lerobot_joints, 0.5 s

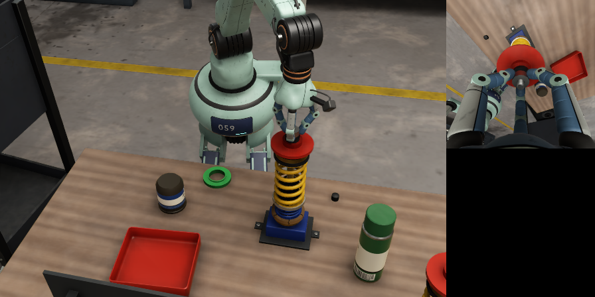R joints -22 18 71 -4 81 92, 487 186 359, -1 0 -100, 34 -94 0, 23, tips 0 -20 147, 17 11 146, -17 10 147. Torso joints 166. Base. Camera 1410 129 1097, -75 -9 -65, -8 100 -4
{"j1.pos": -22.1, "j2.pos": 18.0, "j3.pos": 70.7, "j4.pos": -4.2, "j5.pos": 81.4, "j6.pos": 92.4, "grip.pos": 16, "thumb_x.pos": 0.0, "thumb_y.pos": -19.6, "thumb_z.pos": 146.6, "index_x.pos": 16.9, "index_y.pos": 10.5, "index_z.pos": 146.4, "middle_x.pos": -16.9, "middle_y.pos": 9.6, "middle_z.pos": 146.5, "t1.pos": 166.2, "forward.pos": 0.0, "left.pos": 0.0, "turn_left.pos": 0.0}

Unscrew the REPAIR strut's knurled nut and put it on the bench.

{"j1.pos": -22.1, "j2.pos": 18.0, "j3.pos": 70.5, "j4.pos": -4.2, "j5.pos": 81.6, "j6.pos": 30.1, "grip.pos": 5, "thumb_x.pos": 0.0, "thumb_y.pos": -4.1, "thumb_z.pos": 138.8, "index_x.pos": -1.5, "index_y.pos": -1.3, "index_z.pos": 135.0, "middle_x.pos": 2.0, "middle_y.pos": -0.5, "middle_z.pos": 135.4, "t1.pos": 166.2, "forward.pos": 0.0, "left.pos": 0.0, "turn_left.pos": 0.0}
